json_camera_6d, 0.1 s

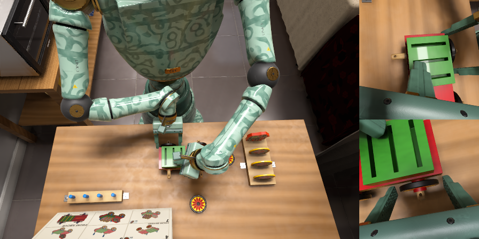R -44 102 884, 0 84 54, -100 2 -3, 80. L -7 156 803, -52 21 83, 27 -88 40, 0. Base. Camera 885, 1 -42 -91
{"right": {"position": [-0.044, 0.102, 0.884], "rotation": [0.038, 0.541, -0.840, -0.999, 0.024, -0.030], "gripper": 0.080}, "left": {"position": [-0.007, 0.156, 0.803], "rotation": [-0.806, -0.434, -0.402, 0.275, -0.876, 0.395], "gripper": 0.000}, "base": [0.000, 0.000, 0.000]}

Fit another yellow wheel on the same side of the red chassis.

{"right": {"position": [-0.044, 0.103, 0.885], "rotation": [0.039, 0.543, -0.839, -0.999, 0.024, -0.030], "gripper": 0.080}, "left": {"position": [-0.007, 0.159, 0.810], "rotation": [-0.811, -0.431, -0.396, 0.274, -0.878, 0.393], "gripper": 0.000}, "base": [0.000, 0.000, 0.000]}
